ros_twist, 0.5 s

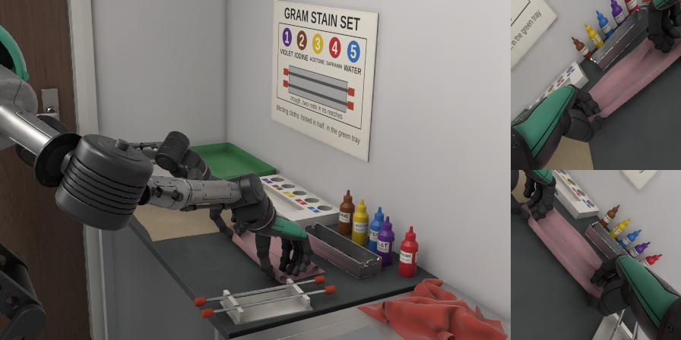R 533 -235 866, 6 2 -100, 95 32 6, 22, tips 16 29 123, 21 66 125, 4 67 125, -12 66 122, -28 68 109. L 526 -37 865, 7 0 -100, -99 13 -7, 1, tips 17 -45 119, 21 -60 123, 4 -64 123, -12 -66 122, -28 -68 109. Base. Camera -12 -1218 1422, 43 85 -31, 90 -45 1

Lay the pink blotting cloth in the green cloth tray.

right_twist: {linear: {x: -0.005, y: -0.001, z: 0.000}, angular: {x: 0.00, y: 0.00, z: 0.00}}
right_gripper: {position: 0.000}
right_thumb: {thumb_x: 0.008, thumb_y: 0.067, thumb_z: -0.027}
right_index: {index_x: -0.002, index_y: -0.035, index_z: -0.011}
right_middle: {middle_x: 0.000, middle_y: -0.020, middle_z: -0.006}
right_ring: {ring_x: 0.000, ring_y: -0.008, ring_z: 0.000}
right_little: {little_x: 0.000, little_y: -0.011, little_z: 0.000}
left_twist: {linear: {x: -0.006, y: 0.001, z: 0.001}, angular: {x: 0.00, y: 0.00, z: 0.00}}
left_gripper: {position: 0.000}
left_thumb: {thumb_x: 0.001, thumb_y: -0.012, thumb_z: -0.005}
left_index: {index_x: 0.000, index_y: 0.013, index_z: -0.003}
left_middle: {middle_x: 0.002, middle_y: 0.012, middle_z: -0.002}
left_ring: {ring_x: 0.000, ring_y: 0.012, ring_z: 0.000}
left_little: {little_x: -0.001, little_y: 0.012, little_z: 0.000}
cmd_vel: {linear: {x: 0.000, y: 0.000}, angular: {z: 0.000}}
